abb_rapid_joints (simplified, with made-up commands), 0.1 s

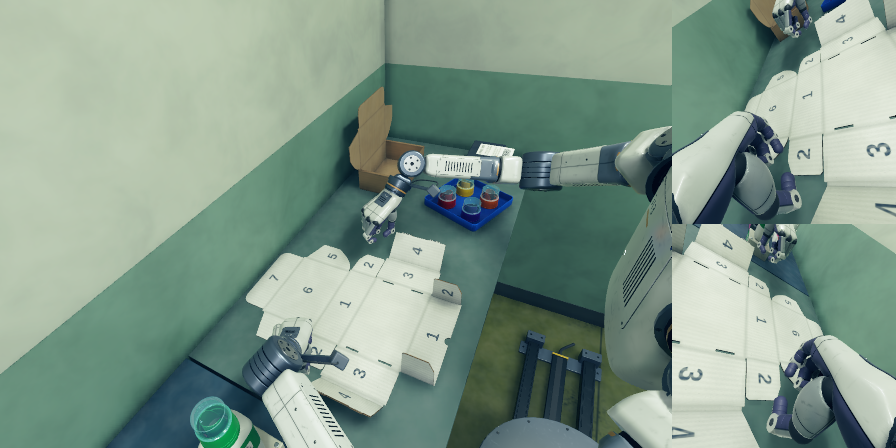R joints 44 37 -42 76 86 -64 -51, 615 -189 849, 5 13 -99, 40 91 14, 14, tips 17 26 106, 18 67 107, 6 43 75, -10 40 66, -21 39 60. L joints 47 42 -51 80 89 -56 -45, 607 188 848, 5 -13 -99, -45 88 -14, 15, tips 17 -26 107, 17 -67 108, 6 -44 74, -10 -40 66, -21 -39 59. Torso joints 701. Base. Camera 283 508 1564, 43 -64 -64, -87 -49 -9
T_ROB_R: MoveAbsJ [43.9,37.2,-41.6,76.4,85.7,-64.0,-50.7], v10, fine, tool0;
T_ROB_R: g_MoveTo 14.3;
T_ROB_R: Set_thumb [17.2,25.9,106.2];
T_ROB_R: Set_index [17.6,67.3,107.3];
T_ROB_R: Set_middle [5.8,43.1,74.6];
T_ROB_R: Set_ring [-9.8,40.1,66.5];
T_ROB_R: Set_little [-21.5,39.1,60.0];
T_ROB_L: MoveAbsJ [46.9,42.2,-50.8,80.2,89.4,-56.4,-45.0], v10, fine, tool0;
T_ROB_L: g_MoveTo 15.1;
T_ROB_L: Set_thumb [17.3,-25.5,106.7];
T_ROB_L: Set_index [17.4,-67.4,107.7];
T_ROB_L: Set_middle [5.8,-43.8,74.0];
T_ROB_L: Set_ring [-9.7,-40.4,66.1];
T_ROB_L: Set_little [-21.4,-39.5,59.5];
Set_torso [701.4];
Set_base [0.0,0.0,0.0];

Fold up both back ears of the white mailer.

T_ROB_R: MoveAbsJ [43.7,34.0,-42.3,71.7,83.8,-61.1,-52.4], v200, fine, tool0;
T_ROB_R: g_MoveTo 14.5;
T_ROB_R: Set_thumb [17.1,26.1,106.1];
T_ROB_R: Set_index [17.4,67.4,107.8];
T_ROB_R: Set_middle [5.8,43.1,74.8];
T_ROB_R: Set_ring [-9.9,40.2,66.6];
T_ROB_R: Set_little [-21.1,39.4,59.6];
T_ROB_L: MoveAbsJ [46.2,39.0,-51.3,75.8,87.6,-53.7,-46.5], v200, fine, tool0;
T_ROB_L: g_MoveTo 14.4;
T_ROB_L: Set_thumb [17.3,-26.5,106.7];
T_ROB_L: Set_index [17.3,-67.5,107.7];
T_ROB_L: Set_middle [5.8,-43.9,74.0];
T_ROB_L: Set_ring [-9.8,-40.6,66.1];
T_ROB_L: Set_little [-20.9,-39.2,60.1];
Set_base [0.0,-0.1,0.0];
